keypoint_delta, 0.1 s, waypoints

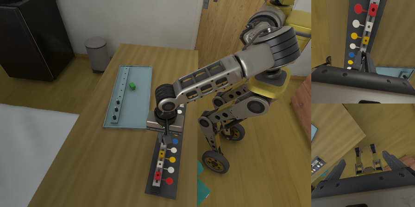R 287 341 1027, 0 100 0, 59 0 81, 110. L 35 569 356, 0 100 -1, -98 1 20, 12. Base. Camera 641, 1 73 68, 100 -1 0

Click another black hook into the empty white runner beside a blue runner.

L500501501512500498488500502 B500500500
